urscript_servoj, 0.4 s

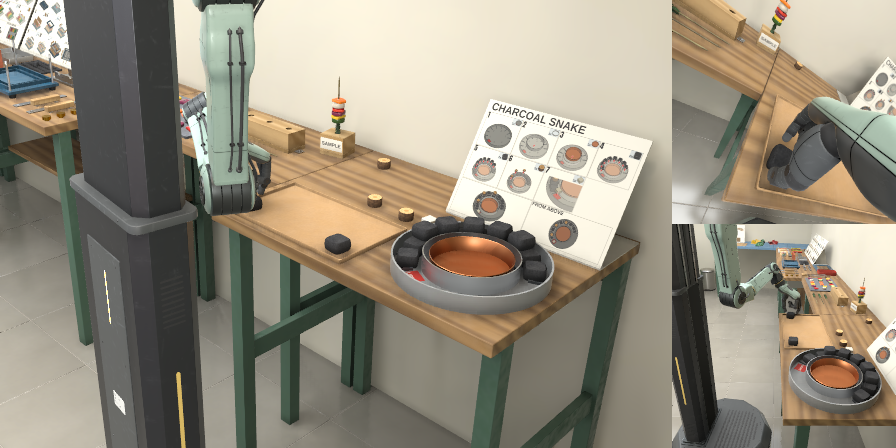R joints -68 1 104 -35 -92 69, 349 365 45, 0 1 -100, 99 -10 0, 33, tips 19 20 149, 20 92 150, 8 52 90, -13 48 80. Torso joints 765. Base. Camera -647 -1196 836, 57 70 -43, 78 -63 3
servoj([-1.1844, 0.0206, 1.8099, -0.6128, -1.6111, 1.1962])
rq_move(183)
set_thumb([0.019, 0.020, 0.149])
set_index([0.020, 0.092, 0.150])
set_middle([0.008, 0.052, 0.090])
set_ring([-0.013, 0.048, 0.080])
set_torso([0.765])
set_base([0.000, 0.000, 0.0000])

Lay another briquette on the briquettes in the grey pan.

servoj([-1.1857, 0.0160, 1.7777, -0.6131, -1.5794, 1.2194])
rq_move(182)
set_index([0.019, 0.092, 0.150])
set_middle([0.008, 0.052, 0.089])
set_ring([-0.013, 0.048, 0.079])
set_base([0.000, 0.000, -0.0002])
